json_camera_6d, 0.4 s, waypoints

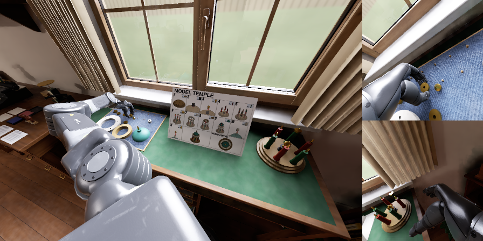R 623 179 325, -44 1 90, 83 -38 41, 96, tips 15 -12 123, 21 106 124, 4 106 125, -13 107 122, -28 104 102. L -370 -41 881, 5 73 68, -22 67 -71, 22, tips 15 -26 125, 24 -63 126, 6 -64 126, -10 -40 66, -21 -39 60. Base. Head 54 41. Camera 582, -5 -73 -68
{"right": {"position": [0.623, 0.179, 0.325], "rotation": [-0.347, -0.924, -0.160, 0.829, -0.382, 0.409], "gripper": 0.096, "thumb": [0.015, -0.012, 0.123], "index": [0.021, 0.106, 0.124], "middle": [0.004, 0.106, 0.125], "ring": [-0.013, 0.107, 0.122], "little": [-0.028, 0.104, 0.102]}, "left": {"position": [-0.370, -0.041, 0.881], "rotation": [0.975, 0.114, -0.193, -0.218, 0.672, -0.708], "gripper": 0.022, "thumb": [0.015, -0.026, 0.125], "index": [0.024, -0.063, 0.126], "middle": [0.006, -0.064, 0.126], "ring": [-0.010, -0.040, 0.066], "little": [-0.021, -0.039, 0.060]}, "base": [0.000, 0.000, 0.000], "head": [0.938, 0.714]}

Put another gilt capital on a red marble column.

{"right": {"position": [0.624, 0.179, 0.324], "rotation": [-0.346, -0.924, -0.161, 0.829, -0.381, 0.409], "gripper": 0.096, "thumb": [0.015, -0.012, 0.123], "index": [0.021, 0.106, 0.124], "middle": [0.004, 0.106, 0.125], "ring": [-0.013, 0.107, 0.122], "little": [-0.028, 0.104, 0.102]}, "left": {"position": [-0.371, -0.056, 0.868], "rotation": [0.975, 0.114, -0.192, -0.218, 0.673, -0.707], "gripper": 0.006, "thumb": [0.016, -0.040, 0.122], "index": [0.023, -0.055, 0.124], "middle": [0.006, -0.059, 0.124], "ring": [-0.010, -0.040, 0.061], "little": [-0.020, -0.039, 0.056]}, "base": [0.000, 0.000, 0.000], "head": [0.938, 0.714]}
